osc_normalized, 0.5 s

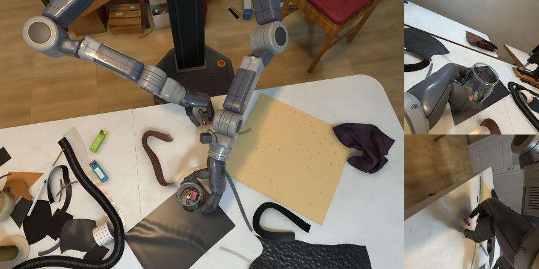R 496 -18 760, 55 14 -82, -25 97 0, 19, tips 15 23 124, 15 71 126, 6 44 74, -10 40 66, -21 39 59. L 750 -94 812, 29 -79 -54, -94 -35 0, 68, tips 15 -4 124, 20 -87 125, 4 -87 125, -13 -84 122, -27 -83 109. Camera 854 -71 1586, -35 5 -94, 16 99 -1

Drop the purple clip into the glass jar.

[0.012, 0.005, -0.051, 0.000, 0.000, 0.000, 0.61, 0.000, 0.000, 0.000, 0.000, 0.000, 0.000, 0.000, 0.000, 0.000, 0.000, 0.000, 0.000, 0.000, 0.000, 0.000, -0.003, 0.001, -0.002, 0.000, 0.000, 0.000, -0.12, -0.009, 0.000, 0.000, 0.000, 0.000, 0.000, 0.000, 0.000, 0.000, 0.000, 0.000, 0.000, 0.000, 0.000, 0.000]
